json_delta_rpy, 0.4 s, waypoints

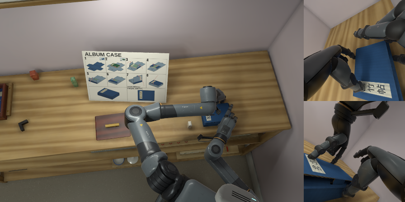R 552 106 850, 74 0 -67, 67 1 74, 70, tips 18 -12 122, 29 105 124, 6 43 75, -13 40 67. L 585 199 823, -13 5 -99, -92 36 14, 55, tips 16 2 124, 28 -95 125, 6 -44 74, -13 -40 66. Base. Camera -55 186 2209, 32 20 -93, 53 -85 0

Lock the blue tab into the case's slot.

{"right": {"position": {"x": -1.6, "y": -1.0, "z": 0.1}, "rotation": {"roll": 0.2, "pitch": -0.1, "yaw": -0.1}, "grip": 0.70, "thumb": {"thumb_x": 1.1, "thumb_y": 3.1, "thumb_z": 0.1}, "index": {"index_x": 0.2, "index_y": 0.7, "index_z": -0.6}, "middle": {"middle_x": 0.0, "middle_y": 0.2, "middle_z": 0.3}, "ring": {"ring_x": 0.0, "ring_y": -0.8, "ring_z": -0.1}}, "left": {"position": {"x": 0.3, "y": 0.4, "z": -1.7}, "rotation": {"roll": 0.5, "pitch": 1.1, "yaw": 0.0}, "thumb": {"thumb_x": 0.7, "thumb_y": -0.1, "thumb_z": 0.1}, "index": {"index_x": -0.1, "index_y": 0.3, "index_z": -0.3}, "middle": {"middle_x": 0.0, "middle_y": 0.0, "middle_z": 0.1}, "ring": {"ring_x": 0.0, "ring_y": 0.0, "ring_z": -0.2}}}
